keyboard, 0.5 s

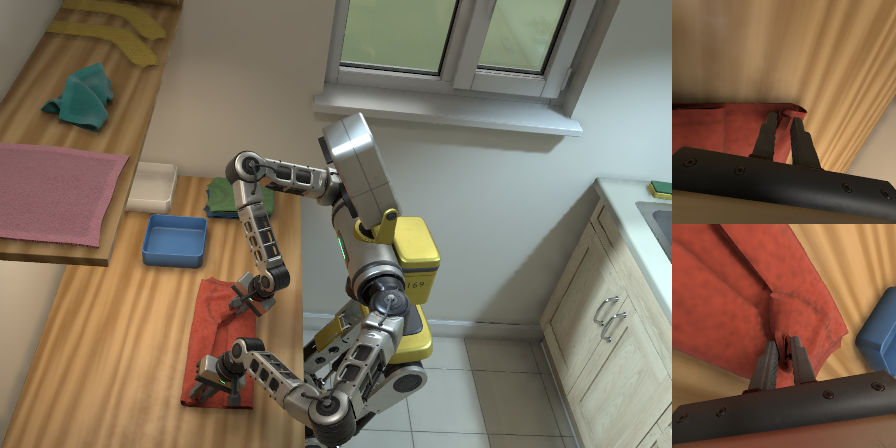R -78 1407 1272, -46 85 26, -74 -53 41, 18. L -137 1414 983, -52 85 -2, -85 -52 -5, 18. Base. Camera 2226, 9 64 76, 99 -14 0

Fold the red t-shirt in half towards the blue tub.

R> d22 r13 s12 k6 l11 z2 L> d25 r13 w1 i1 l13 z3
